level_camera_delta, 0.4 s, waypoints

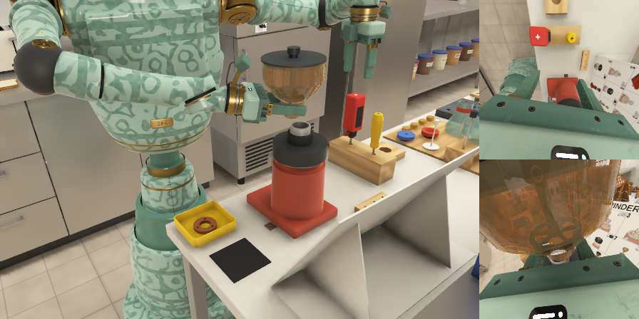R 114 291 758, 98 17 9, 10 0 -100, 52. L 295 273 949, 0 100 -2, 36 -2 -93, 72. Base. Camera 1374, -2 49 87, 100 3 0

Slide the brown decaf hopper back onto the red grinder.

R522518516500496500490 L500500500500501500501 B500500500
